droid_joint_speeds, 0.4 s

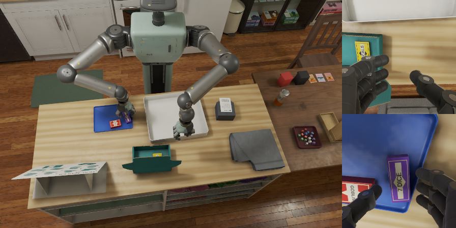R joints 89 50 -122 133 -65 -22 56, 325 -225 58, 0 1 -100, -38 93 1, 51, tips 0 -35 145, 23 33 147, 0 33 147, -23 33 146. L joints 114 20 -116 88 -73 22 66, 583 121 258, 1 1 -100, 0 100 1, 31, tips 0 25 145, 23 -23 146, 0 -24 147, -23 -24 147. Torso joints 811. Base. Camera 1195 -40 1584, -49 7 -87, 6 100 4

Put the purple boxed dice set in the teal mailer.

[-0.15, -0.05, -0.03, -0.15, 0.12, -0.10, -0.12, 0.59, 0.000, 0.000, 0.000, 0.000, 0.000, 0.000, 0.000, 0.000, 0.000, 0.000, 0.000, 0.000, 0.00, 0.00, 0.00, 0.00, 0.00, 0.00, 0.00, 0.75, 0.000, 0.000, 0.000, 0.000, 0.000, 0.000, 0.000, 0.000, 0.000, 0.000, 0.000, 0.000, 0.000, 0.000, 0.000, 0.000]
